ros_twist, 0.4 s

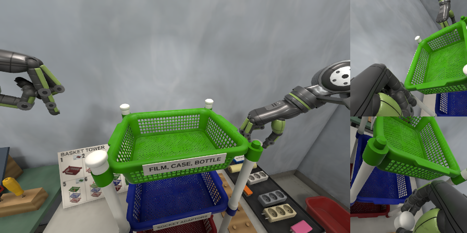R 375 -291 491, 1 -1 -100, 46 89 -1, 24, tips 16 25 124, 24 64 125, 6 65 125, -10 43 56, -22 42 51. L 352 211 635, 18 -25 -95, -53 79 -31, 0, tips 21 -44 80, 18 -47 124, 6 -44 74, -10 -40 66, -22 -39 59. Base. Head -6 26. Camera 113 -10 724, 89 -9 -44, -10 -99 0

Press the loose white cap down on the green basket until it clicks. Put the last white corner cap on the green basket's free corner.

right_twist: {linear: {x: -0.120, y: 0.087, z: 0.213}, angular: {x: 0.00, y: -0.01, z: 0.17}}
right_gripper: {position: 0.010}
right_thumb: {thumb_x: 0.000, thumb_y: 0.000, thumb_z: 0.000}
right_index: {index_x: 0.000, index_y: 0.000, index_z: 0.000}
right_middle: {middle_x: 0.000, middle_y: 0.000, middle_z: 0.000}
right_ring: {ring_x: 0.000, ring_y: 0.000, ring_z: 0.000}
right_little: {little_x: 0.000, little_y: 0.000, little_z: 0.000}
left_twist: {linear: {x: -0.107, y: 0.235, z: 0.000}, angular: {x: -0.02, y: 0.01, z: -0.12}}
left_gripper: {position: 0.000}
left_thumb: {thumb_x: 0.000, thumb_y: 0.000, thumb_z: 0.000}
left_index: {index_x: 0.000, index_y: 0.000, index_z: 0.000}
left_middle: {middle_x: 0.000, middle_y: 0.000, middle_z: 0.000}
left_ring: {ring_x: 0.000, ring_y: 0.000, ring_z: 0.000}
left_little: {little_x: 0.000, little_y: 0.000, little_z: 0.000}
cmd_vel: {linear: {x: 0.000, y: 0.000}, angular: {z: 0.000}}
head: {pan: 0.00, tilt: 0.00}
